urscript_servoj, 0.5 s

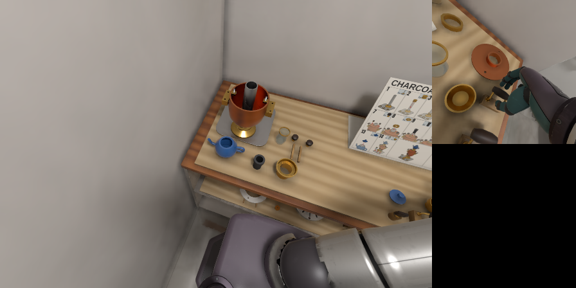R joints 59 53 4 79 -52 27 75, 373 -552 67, -1 5 -100, 1 -100 -5, 36, tips 15 21 124, 23 72 125, 6 72 125, -10 41 66, -21 39 60. Torso joints 654. Base. Camera 5 175 764, 48 18 -86, 35 -94 0
servoj([1.0317, 0.9327, 0.0737, 1.3844, -0.9091, 0.4699, 1.3135])
rq_move(160)
set_thumb([0.015, 0.021, 0.124])
set_index([0.023, 0.072, 0.125])
set_middle([0.006, 0.072, 0.125])
set_ring([-0.010, 0.041, 0.066])
set_little([-0.021, 0.039, 0.060])
set_torso([0.654])
set_base([0.000, 0.000, 0.0000])

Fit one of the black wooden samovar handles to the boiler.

rq_move(205)
set_thumb([0.015, 0.030, 0.124])
set_index([0.023, 0.062, 0.125])
set_middle([0.006, 0.063, 0.125])
set_base([0.000, 0.000, 0.0001])
